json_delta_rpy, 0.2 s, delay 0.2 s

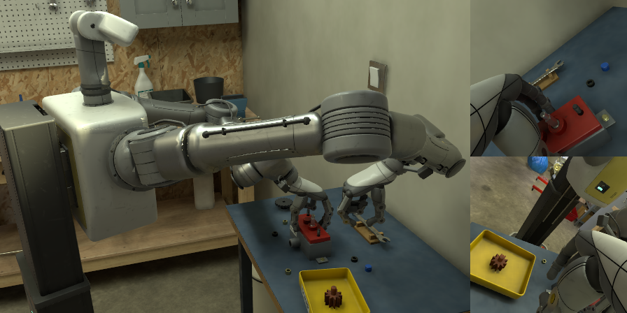R 488 -408 154, 0 0 -100, -79 61 0, 10, tips 17 32 122, 18 69 124, 7 47 79, -11 44 71. L 500 -229 64, 0 0 -100, -95 31 0, 56, tips 12 -13 134, 26 -85 135, 7 -85 136, -11 -46 60. Base. Camera -232 -1016 692, 50 78 -37, 83 -55 -4

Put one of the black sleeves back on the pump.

{"right": {"position": {"x": 2.7, "y": 3.1, "z": -5.4}, "rotation": {"roll": 0.0, "pitch": 0.1, "yaw": 3.0}, "grip": 0.11, "index": {"index_x": 0.1, "index_y": 1.4, "index_z": 0.0}}, "left": {"position": {"x": -0.2, "y": 0.7, "z": 23.8}, "grip": 0.66, "thumb": {"thumb_x": -0.1, "thumb_y": -1.2, "thumb_z": 0.0}, "index": {"index_x": -1.0, "index_y": -0.3, "index_z": 0.2}, "ring": {"ring_x": 0.0, "ring_y": 0.7, "ring_z": 4.3}}}
